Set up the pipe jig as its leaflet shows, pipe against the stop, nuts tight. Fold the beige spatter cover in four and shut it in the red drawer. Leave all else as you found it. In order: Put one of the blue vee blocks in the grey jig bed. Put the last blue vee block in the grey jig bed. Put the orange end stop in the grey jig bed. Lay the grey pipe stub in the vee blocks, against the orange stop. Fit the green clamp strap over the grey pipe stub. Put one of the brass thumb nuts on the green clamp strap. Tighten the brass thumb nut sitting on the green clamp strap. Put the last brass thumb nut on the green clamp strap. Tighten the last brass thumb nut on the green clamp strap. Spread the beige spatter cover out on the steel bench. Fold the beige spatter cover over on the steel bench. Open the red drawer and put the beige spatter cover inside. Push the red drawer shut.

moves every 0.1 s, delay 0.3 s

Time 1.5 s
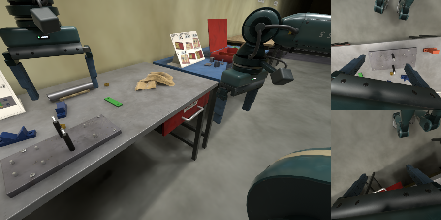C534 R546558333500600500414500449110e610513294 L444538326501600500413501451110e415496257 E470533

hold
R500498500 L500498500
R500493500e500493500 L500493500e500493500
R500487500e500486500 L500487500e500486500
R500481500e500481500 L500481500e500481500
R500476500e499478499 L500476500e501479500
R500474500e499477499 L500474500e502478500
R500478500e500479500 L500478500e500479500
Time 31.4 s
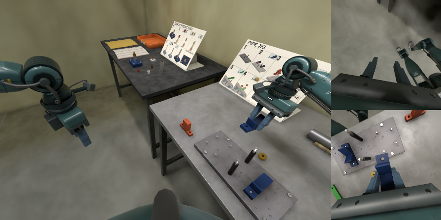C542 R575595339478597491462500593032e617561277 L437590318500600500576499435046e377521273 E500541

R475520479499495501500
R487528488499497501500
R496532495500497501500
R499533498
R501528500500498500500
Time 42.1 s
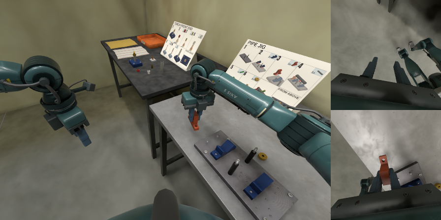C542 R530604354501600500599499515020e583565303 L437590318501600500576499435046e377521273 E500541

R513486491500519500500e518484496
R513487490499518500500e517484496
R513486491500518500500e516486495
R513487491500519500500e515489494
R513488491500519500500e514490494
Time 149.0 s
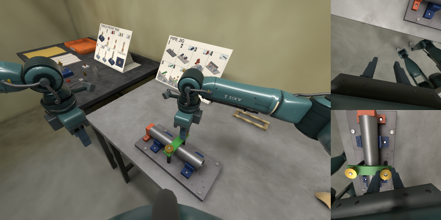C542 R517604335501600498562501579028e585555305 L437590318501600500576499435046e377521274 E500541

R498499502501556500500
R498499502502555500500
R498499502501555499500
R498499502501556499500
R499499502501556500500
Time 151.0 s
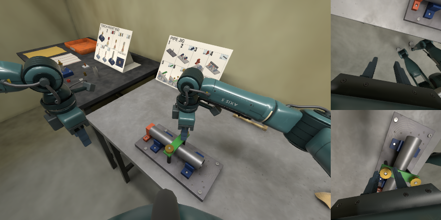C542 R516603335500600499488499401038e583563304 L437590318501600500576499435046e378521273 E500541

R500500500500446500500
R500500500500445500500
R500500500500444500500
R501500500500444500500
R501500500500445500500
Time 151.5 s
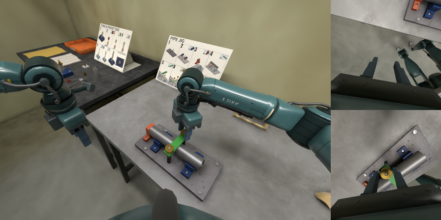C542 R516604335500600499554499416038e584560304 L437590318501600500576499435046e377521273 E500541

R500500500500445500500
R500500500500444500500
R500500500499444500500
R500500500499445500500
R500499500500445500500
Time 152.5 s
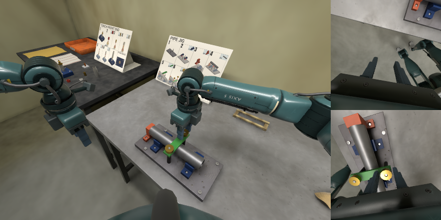C542 R516604335501600499548500588038e585553305 L437590318501600500576499435046e378521273 E500541

R500500500499444500500
R500500500499445500500
R500500500500445500500
R500500500500444500500
R500500500500444500500
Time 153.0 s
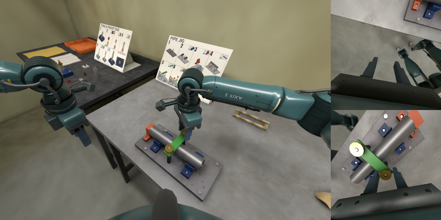C542 R516604335500600499450501587038e585551306 L437590318501600500576499435046e377521273 E500541

R500500500500445500500
R500500500500445500500
R500500500499444500500
R500500500499444500500
R500500500500445500500
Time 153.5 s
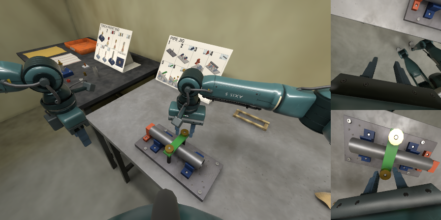C542 R516604335500600500400500502038e586549306 L437590318501600500576499435046e377521273 E500541

R500500500500453500500
R501500500500474500500
R500500500500492500500
hold
hold
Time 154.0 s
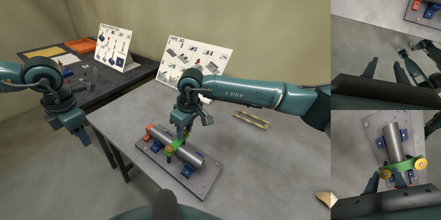C542 R516603335500600499438499421038e585548306 L437590318501600500576499435046e378521273 E500541

R500500500500500500461
hold
hold
R500500500
R500500500500509500500
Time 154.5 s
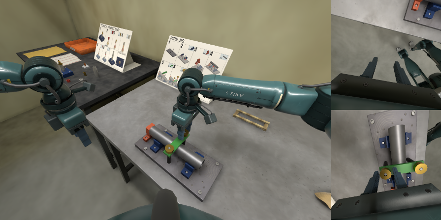C542 R516603335500600499441500420030e585548306 L437590318501600500576499435046e377521273 E500541

R500500500500530500500
R500500500500548500500
R500500500500554500500
R499500500500555500500
R499500499500556500500
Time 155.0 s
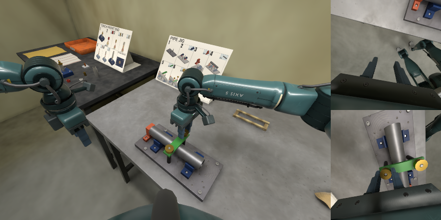C542 R516603335500600499420500440028e585549306 L437590318501600500576499435046e377521273 E500541

R499500499500556500500
R499500499500555500500
R499500499500555500500
R498500500500556499500
R498499500500556499500
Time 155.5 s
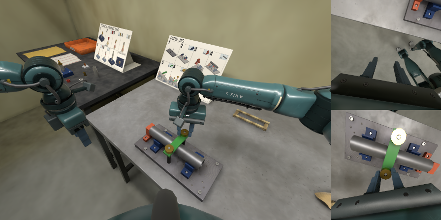C542 R517604335500600499407500537028e586551305 L437590318501600500576499435046e377521273 E500541

R498499500500555500500
R498499500501555500500
R498499500501556500500
R497499500501556500500
R497499501501555500500
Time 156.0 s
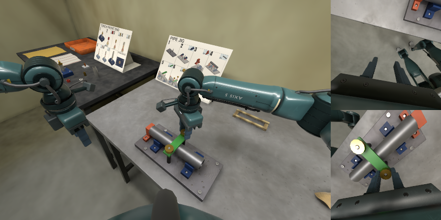C542 R517604335500600499484501599028e585553305 L437590318501600500576499435046e377521273 E500541

R497499501501555500500
R498499501501556500500
R498499501501556500500
R498499501501555500500
R498499502501555499500
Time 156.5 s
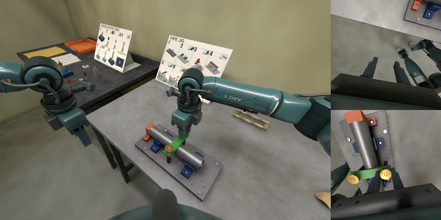C542 R517604335500600498576501565028e585556305 L437590318501600500576499435046e377521273 E500541

R498499502501556499500
R498499502501556499500
R498499502501556499500
R499499502501555500500e498502500
R499499501501555500500
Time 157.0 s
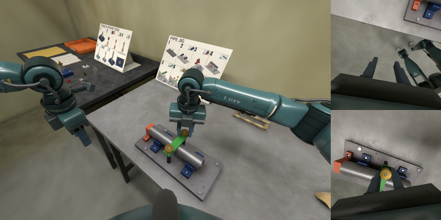C542 R516604335500600499595500468028e584559304 L437590318501600500576499435046e377521273 E500541

R499499501501556500500
R499498501501556500500
R499498501501547500500
R499498501501526500500
hold
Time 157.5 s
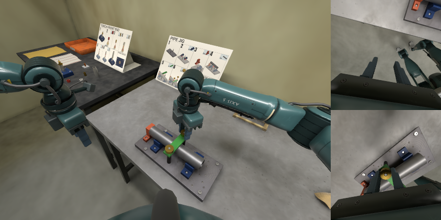C542 R516604335500600499521499402028e584562304 L437591318501600500576499435046e377521273 E500541

hold
R499498500500500500510
hold
hold
hold
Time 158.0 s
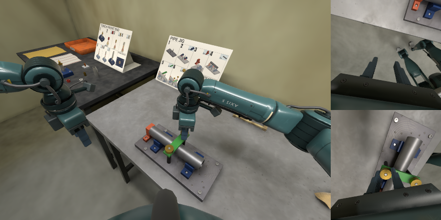C542 R516604335500600499488499401028e583563303 L437590318501600500576499435046e377521273 E500541

R500501500501498499500
R500501500500481500500
R500500500500460500500
R501500500500448500500
R501500500500445500500
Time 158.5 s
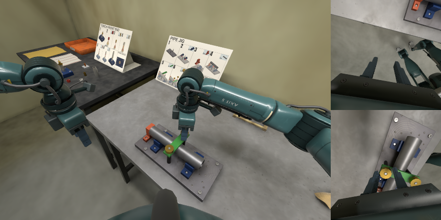C542 R516604335500600500492500400038e583563304 L437591318501600500576499435046e377521273 E500541

R500500500500444500500
R500500500500444500500
R500500500500445500500
R500500500500445500500
R501500500500444500500
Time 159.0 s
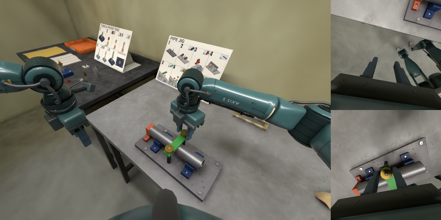C542 R516604335500600500578500437038e584559304 L437591318501600500576499435046e377521273 E500541

R500500500500444500500
R500500500500445500500
R500500500500445500500
R500500500500444500500
R500500500499444500500
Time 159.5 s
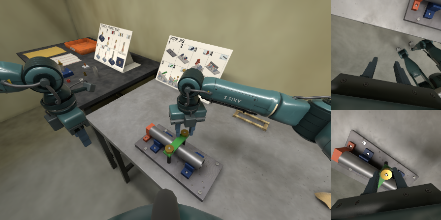C542 R516604335500600500594500534038e585555305 L437590318501600500576499435046e377521273 E500541

R500500500499445500500
R500500500500445500500
R500500500500444500500
R500500500500444500500
R500500500500445500500
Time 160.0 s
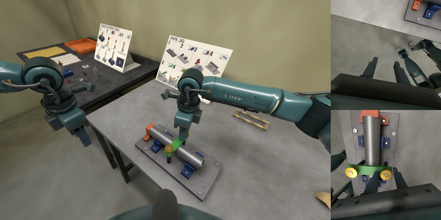C542 R516604335500600499520501598038e585553305 L437591318501600500576499435046e377521273 E500541

R500500500500445500500
R500500500500444500500
R500500500499444500500
R500500500499445500500
R500500500500445500500
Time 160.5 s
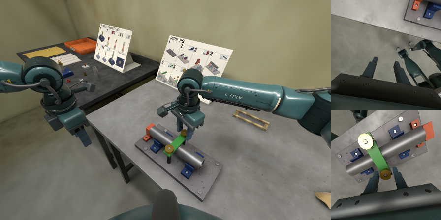C542 R516604335500600500426500568038e585551306 L437590318501600500576499435046e377521273 E500541

R500500500500444500500
R500499500500444500500
R500499501500445500500
R501500500500446500500
R501501500499463500500
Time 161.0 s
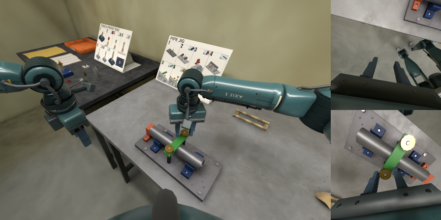C542 R516604335500600499404500471038e585549306 L437590318501600500576499435046e377521273 E500541

R500500500500485500500
R500500500500497500500
R500500500
hold
R500500500500500500462
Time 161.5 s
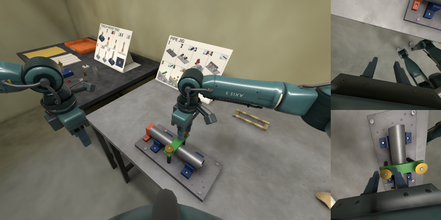C542 R516604335500600500440500420038e586548306 L437591318501600500576499435046e377521273 E500541

hold
hold
hold
R500500500500502500500
R500500500500519500500
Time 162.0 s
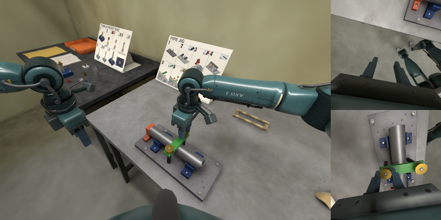C542 R516604335500600499441499420029e586548306 L437590318501600500576499435046e377521273 E500541

R500500500500540500500
R500500500500552500500
R499500500500555500500
R499500500500556500500
R499500500500556500500
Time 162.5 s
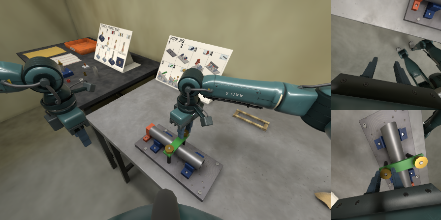C542 R516604335500600499415500448028e586549306 L437590318501600500576499435046e377521273 E500541

R499500500500556500500
R499500500500555500500
R499500500500555499500
R498500500500556499500
R498499500500556500500
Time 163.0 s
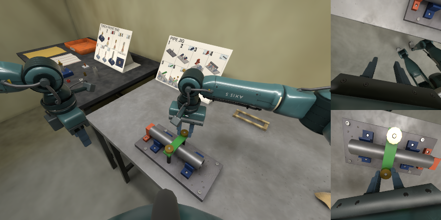C542 R517604335500600499412500547028e586551306 L437590318501600500576499435046e377521273 E500541

R498499500500555500500
R498499500500555500500
R498499500501556500500
R498499501501556500500
R498499501501555500500
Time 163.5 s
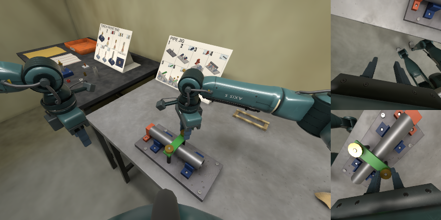C542 R517604335500600499494501600028e585553305 L437590318501600500576499435046e377521273 E500541

R498499501501555500500
R498499501501556500500
R498499501501556500500
R498499501501555499500
R498499501501555499500
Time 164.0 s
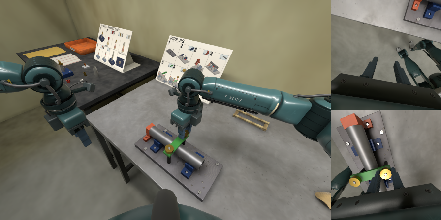C542 R517604335500600499583501556028e585556305 L437590318501600500576499435046e377521273 E500541

R498499501501556500500
R498499501501556500500e499502500
R499499501501555500500
R499499501500555500500
R499499501500556500500
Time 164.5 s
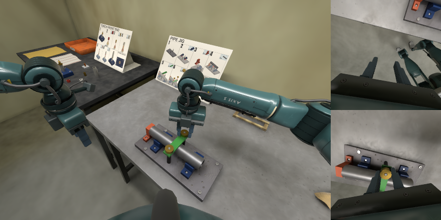C542 R517604335500600499591500458028e584559304 L437590318501600500576499435046e377521273 E500541

R499499501500556500500
R499499501500554500500
R499498501500537499500
R500500500500496500500
hold
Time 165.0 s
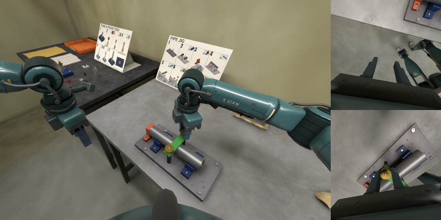C542 R516604335500600499512499401028e584562304 L437590318501600500576499435046e377521273 E500541

hold
hold
hold
R500500500500499500510
hold
